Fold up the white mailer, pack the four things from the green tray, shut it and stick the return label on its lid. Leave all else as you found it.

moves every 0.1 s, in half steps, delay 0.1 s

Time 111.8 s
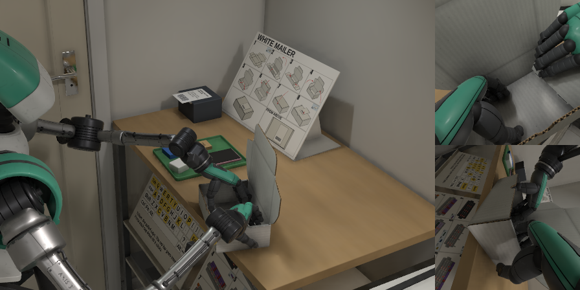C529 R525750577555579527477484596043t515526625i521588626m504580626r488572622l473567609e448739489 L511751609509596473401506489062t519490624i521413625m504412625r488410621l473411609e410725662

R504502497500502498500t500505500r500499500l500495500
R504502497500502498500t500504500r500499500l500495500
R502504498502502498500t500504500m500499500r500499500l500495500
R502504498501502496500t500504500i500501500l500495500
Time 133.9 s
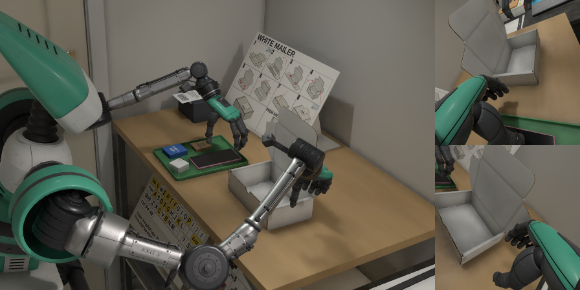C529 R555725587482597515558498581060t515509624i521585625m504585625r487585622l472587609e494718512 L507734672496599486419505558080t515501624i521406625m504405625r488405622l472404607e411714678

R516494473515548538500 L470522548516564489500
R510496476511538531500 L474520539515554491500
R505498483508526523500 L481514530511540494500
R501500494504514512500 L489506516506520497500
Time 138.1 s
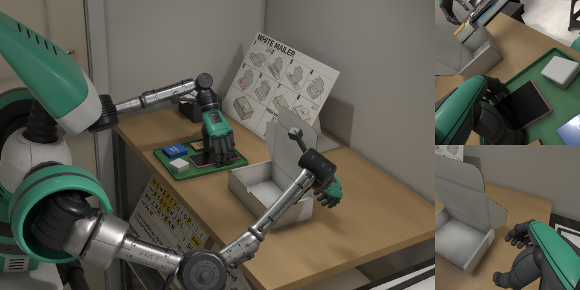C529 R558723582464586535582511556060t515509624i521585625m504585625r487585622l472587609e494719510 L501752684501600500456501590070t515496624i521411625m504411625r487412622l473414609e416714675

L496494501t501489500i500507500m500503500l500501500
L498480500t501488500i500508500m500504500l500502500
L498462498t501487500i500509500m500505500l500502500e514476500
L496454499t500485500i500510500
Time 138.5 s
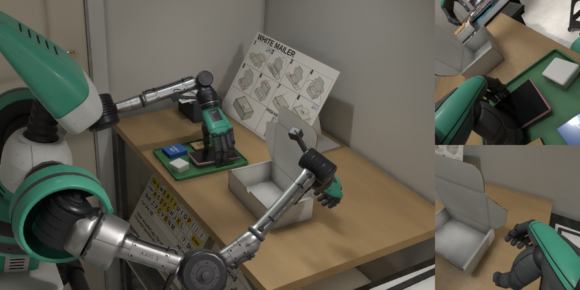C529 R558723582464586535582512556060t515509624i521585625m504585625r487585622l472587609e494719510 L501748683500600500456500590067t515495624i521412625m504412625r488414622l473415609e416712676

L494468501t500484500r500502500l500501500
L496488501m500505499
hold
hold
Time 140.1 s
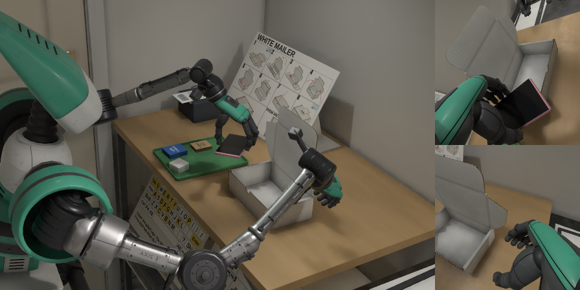C529 R558723582464586535582512556060t515509624i521585625m504585625r487585622l472587609e494719510 L518723647500600500402500520067t515494625i521412625m504412625r488415622l473417609e418710675

L548514437500446500500
L552524436500446500500
L556532438500444500500
L555542440500446500500
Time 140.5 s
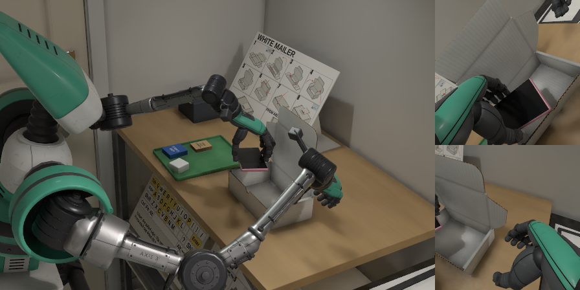C529 R558723582464586535582512556060t515509624i521585625m504585625r487585622l472587609e494719510 L530727633500600500402500479067t515494625i521412625m504412625r488415622l473417609e431710664

L545562452500456500500
L531580466502470500500
L513584484502484500500
L500578498e506522477
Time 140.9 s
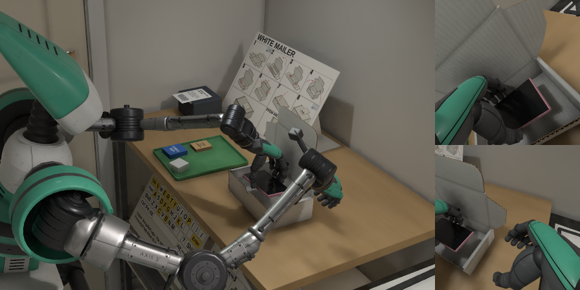C529 R558723582464586535582512556060t515509624i521585625m504585625r487585622l472587609e494719510 L538742625500600500410500456067t515494625i521412625m504412625r488415622l473417609e439714654

L495560505i499510500r500502500
L494542503t501489500i499508500m500504500
L494524501t500496500i500503500m500501500r500501500
Lt500501500i500499500m500499500r500499500
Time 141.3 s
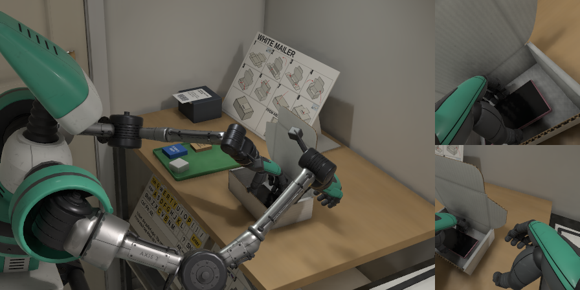C529 R558723582464586535582511556060t515509624i521585625m504585625r487585622l472587609e494719510 L538751625500600501410500456067t515494625i521413625m504412625r488417622l473417609e437717654

Li501498500m500498500r500497500l500498500
Lt500502500i500498500m500498500r500496500l500497500
Lt500503500i500497500m500497500r500495500l500497500
Lt500505500i500495500m500496500r500492500l500495500
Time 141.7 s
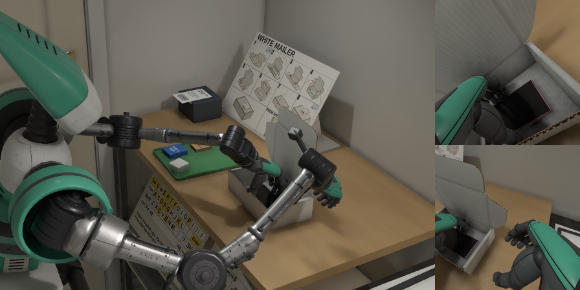C529 R558723582464586535582512556060t515509624i521585625m504585625r487585622l472587609e494719510 L538751625500600501410501456071t515496625i521410625m504410625r488414621l473414609e437717654

Lr500491500l500492498
Li500498500m500496500
Lr500498500l500496498
hold
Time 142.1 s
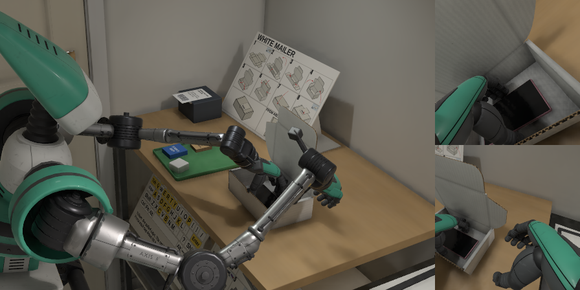C529 R558723582464586535582511556060t515509624i521585625m504585625r487585622l472587609e494719510 L538752625500600500410500456080t515501625i521406625m504406625r488404621l473406607e437717654

hold
L496476501l499497499
L496448503t500498500i500503500m500502501r500503500l499499500
L489420508t500499500i500502500m500501500r500504500
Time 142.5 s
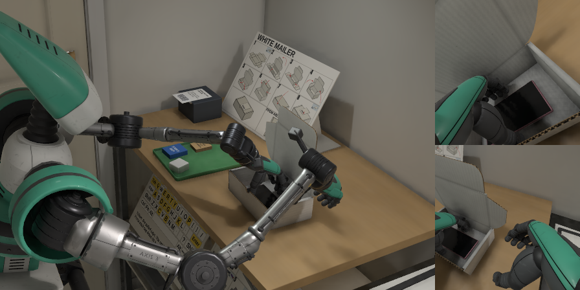C529 R558723582464586535582512556060t515509624i521585625m504585625r487585622l472587609e494719510 L538746625500600500410500456079t515501625i521406625m504406625r488406621l473406608e438715654

L476410516t500494501i500504501m500503500
L450424541500498500500t500497500i500502500m500502500e489470530
L425450563498496500500t500496500i500503500m500501500
L413466575498496500500t500502499i500500499m500501500
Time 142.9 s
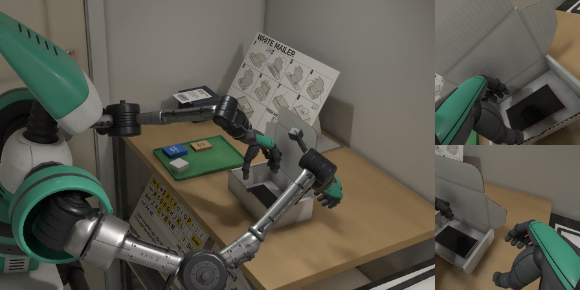C529 R558723582464586536582512556060t515509624i521585625m504585625r487585622l472587609e494719510 L528730633501600500411501454071t515496625i521410626m504408625r488409621l473407608e432711663

L409474576500496500500t500499500i500501500m500502500
L409480576t500501500i500499500m500501500
L410486578498498502500i500499500e433496550
L410492582498496502500e426494545
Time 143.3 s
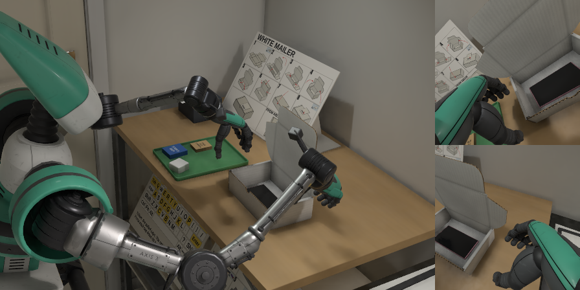C529 R558723582464586536582512556060t515509624i521585625m504585625r487585622l472587609e494719510 L509725649501600500412501453072t515497625i521410625m504409625r488409621l473407608e415712677

L411500584e421496540
L413512586500496500500e417496534
R496502501 L417522587e411494527
L422528588500496500500e410486519
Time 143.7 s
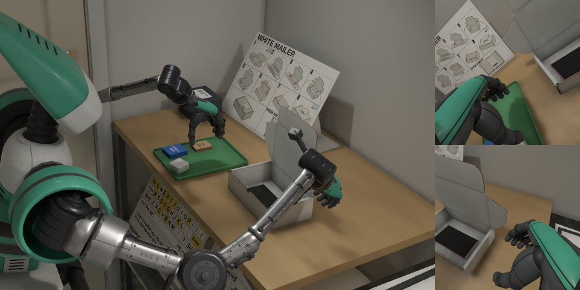C529 R558723582464586535582512556060t515509624i521585625m504585625r487585622l472587609e494719510 L491727667501600501413502450072t515497625i521409625m504409625r488409621l472407608e392710686

L424534588
L424540588500496500500
L429540585
L443534570
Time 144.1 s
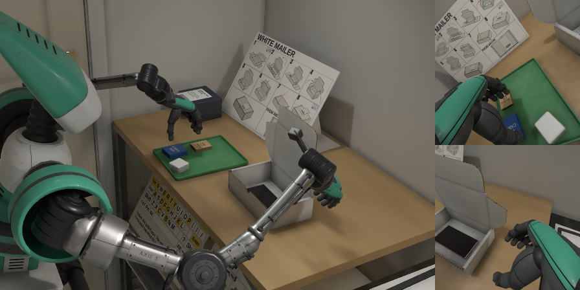C529 R558723582464586535582512556060t515509624i521585625m504585625r487585622l472587609e493719510 L476734686501600501415502448072t515497625i521409625m504409625r488409621l472407608e368702687

L458526550500498500500
L474514527
hold
hold
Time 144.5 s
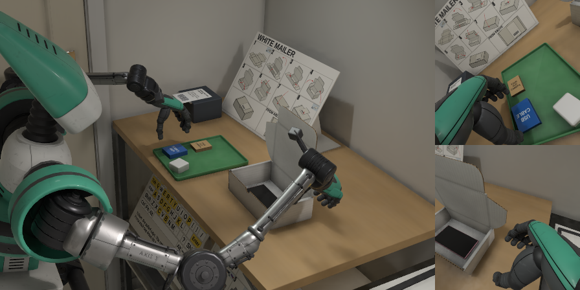C529 R558723582464586535582512556060t515509624i521585625m504585625r487585622l472587609e494719510 L470737692501600501415502447072t515497625i521409625m504409625r488409621l472407608e361697686

hold
L497520496
L497538492500498500500
L497546492
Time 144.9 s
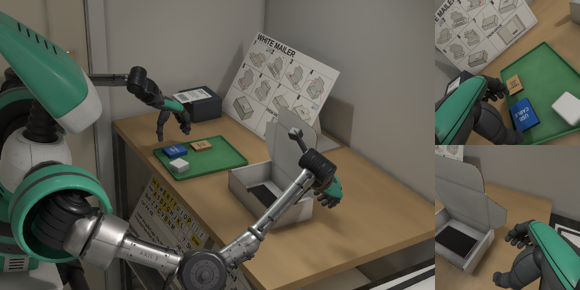C529 R558723582464586535582512556060t515509624i521585625m504585625r487585622l472587609e494719510 L471741691501600501415501447072t515497625i521409625m504409625r488409621l472407608e361698686

L497544496
L496540499
L496534501
L496526503
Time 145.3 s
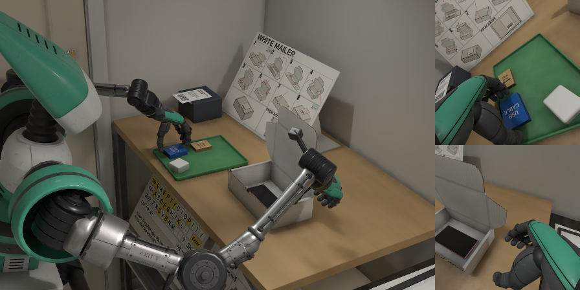C529 R558723582464586535582512556060t515509624i521585625m504585625r487585622l472587609e493719510 L471749690501600501415501447072t515497625i521409625m504409625r488409621l472407608e361699686

L496518503
hold
hold
hold
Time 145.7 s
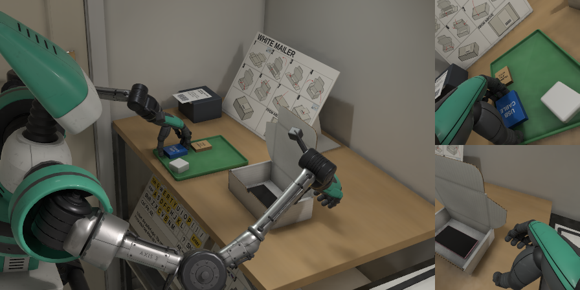C529 R558723582464586535582512556060t515509624i521585625m504585625r487585622l472587609e494719510 L471751690501600501415502447072t515497625i521409625m504409625r488409621l472407608e361700686

Lt500496500i500506500m500506500r500506500l500505501
Lt500490500i500512500m500511500r500511500l500511501
Lt500490500i500513500m500512500r500512500l500511501
Lt500490500i500505500m500505500r500505500l500505500
Lt500499500i500501500m500499500r499500500l500503500
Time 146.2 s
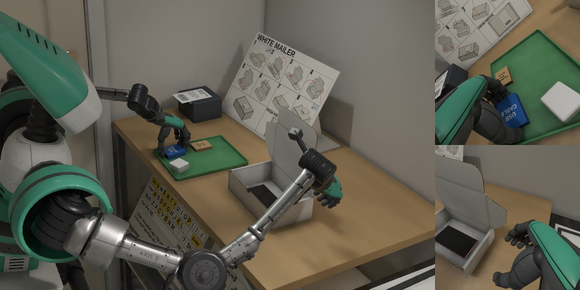C529 R558723582464586535582512556060t515509624i521585625m504585625r487585622l472587609e494719510 L471751690501600501415502447059t515492625i521418625m504418626r487418622l473419609e361700686

Lt500493500i500502500m500499500r500501500
L496496501r501500500
L496486501t500492500i500503500m500502500r501500500l500501500
L496472503i500504500
L496458503m500503499l500501500
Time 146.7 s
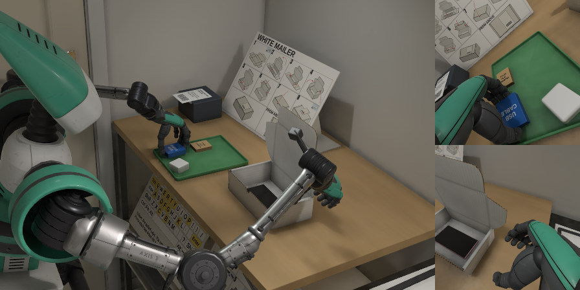C529 R558723582464586535582512556060t515509624i521585625m504585625r487585622l472587609e493719510 L471748690501600501415501447058t515491625i521418625m504417626r488417622l473421609e361699686

L496462501
L494482501
hold
hold
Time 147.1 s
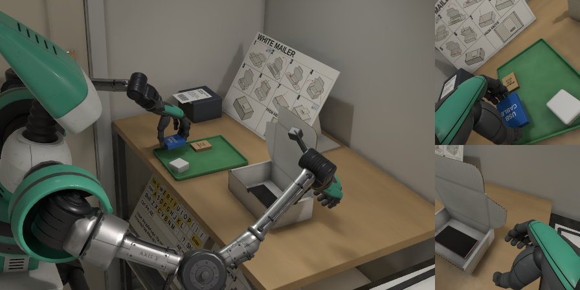C529 R558723582464586535582512556060t515509624i521585625m504585625r487585622l472587609e494719510 L471742690501600501415502447058t515491625i521418626m504418625r488417622l473421609e361698686

hold
hold
L501484496
L510466488
L531460468
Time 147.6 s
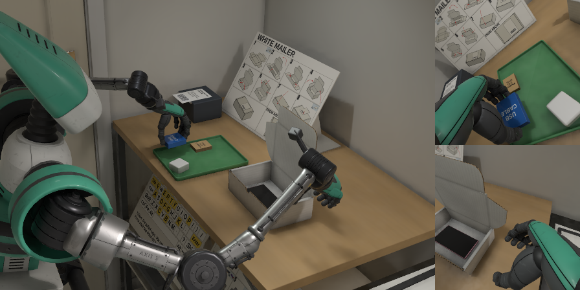C529 R558723582464586535582512556060t515509624i521585625m504585625r487585622l472587609e493719510 L471740690501600501415502447058t515491625i521418626m504418625r488417622l473421609e362698686

L552462449500502500500e598556506
L562464437500504500500
L566468434500504500500
L566472432
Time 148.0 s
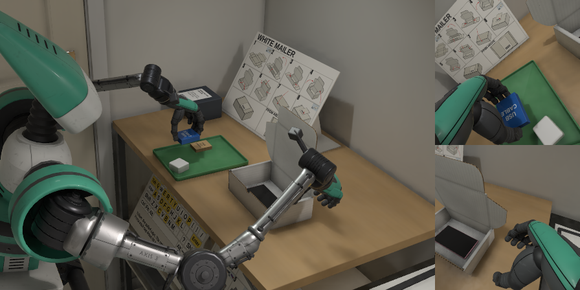C529 R558723582464586535582512556060t515509624i521585625m504585625r487585622l472587609e493719510 L483731678501600501415502448058t515491625i521418626m504418625r488417622l473421609e376706687

L566474434500502500500
L566476432500504500500
L566480432
L568482432500504498500e607494460
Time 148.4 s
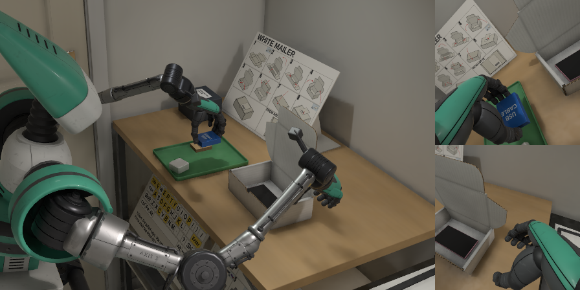C529 R558723582464586535582512556060t515509624i521585625m504585625r487585622l472587609e494719510 L499725664501600501414501450058t515491625i521418626m504418625r488417622l473421609e399712683

L567486430e602488454
L565492428500502498500e597488447
L565496428500504498500
L565504428
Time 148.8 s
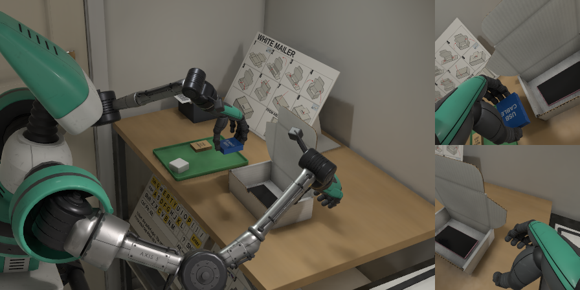C529 R558723582464586535582512556060t515509624i521585625m504585625r487585622l472587609e494719510 L516722646501600501412501452058t515491625i521418626m504418625r488417622l473421609e422710673

L565512428500502498500
L563518429500504498500
L561526429
L559532429500502498500
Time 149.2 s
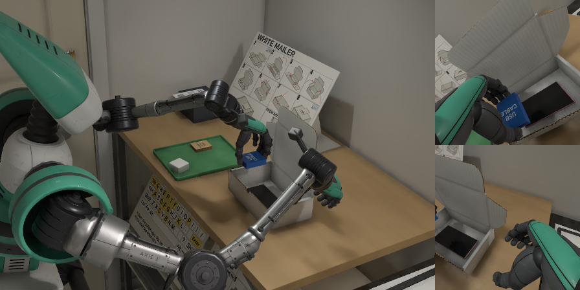C529 R558723582464586535582512556060t515509624i521585625m504585625r487585622l472587609e494719510 L529725632501600501411501454058t515491625i521418626m504418625r488417622l473421609e433709663

L557538431500502498500
L545554444500502498500e541496430
L532568460
L515574483
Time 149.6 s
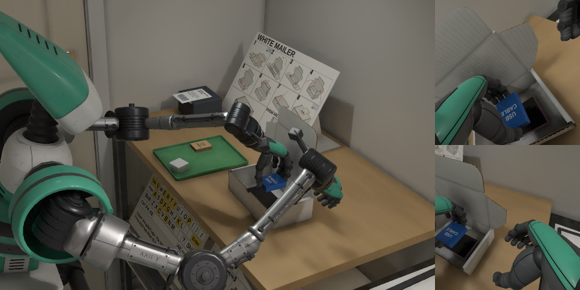C529 R558723582464586535582511556060t515509624i521585625m504585625r487585622l472587609e494719510 L542736617501600501411501455058t515491625i521418626m504418625r488417622l473421609e444709647

L502572498500500498500t499493499m501502500r499501500
L497558505
L494540503t499495500i500503500m500501500
L494522503t500498500i500501500r501500500
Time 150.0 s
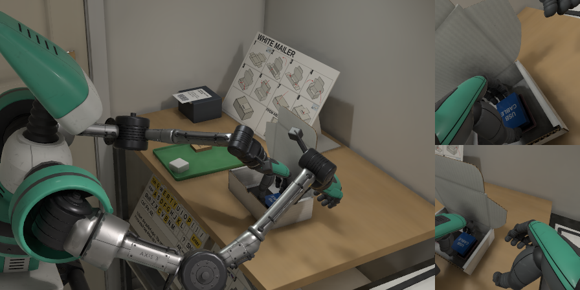C529 R558723582464586535582512556060t515509624i521585625m504585625r487585622l472587609e494719510 L543748617501600501411501455058t515492624i521418626m504418625r487417622l473421609e442715646

Lt501500501i500499500m499500500l500499500
Lt501501500i500498500m500499500r501498500l500498500
L496502501t500502500i500498500m500497500r500497500l500497500
Lt500502500i500497500m500497500r500497500l500497500
Lt500503500i500496500m500496500r500496500l500497500
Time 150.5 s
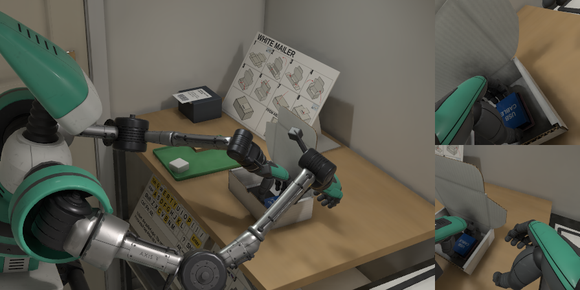C529 R558723582464586535582512556060t515509624i521585625m504585625r487585622l472587609e494719510 L543749617501600501411502455062t515493625i521416626m504416625r488416622l473419609e442715646

Lt500502500i500495500m500496500r500495500l500493500
Ll500493500
Lm500498500
Ll500498499
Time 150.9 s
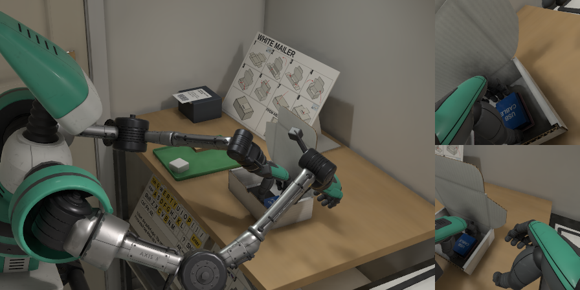C529 R558723582464586535582512556060t515509624i521585625m504585625r487585622l472587609e494719510 L543749617501600501411502455069t515496625i521411626m504412625r488410622l473411609e442715646

Ll500498499
hold
Ll499497499
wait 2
L496500503
hold
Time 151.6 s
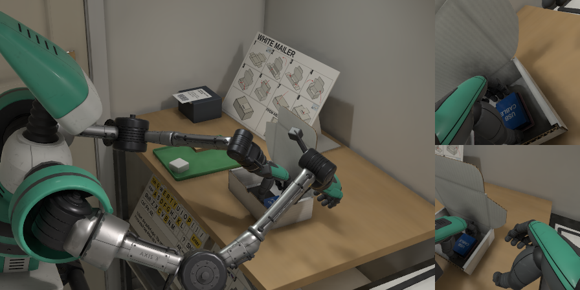C529 R558723582464586535582512556060t515509624i521585625m504585625r487585622l472587609e494719510 L543749617501600501411502455070t515496625i521411626m504411625r488410622l473411609e442715646

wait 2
L496474501
L494448503t500499500i500501500m500501500r499502500l499499500
L484426515t500498500
L469420534t500494500i500503500m500502500e501464518
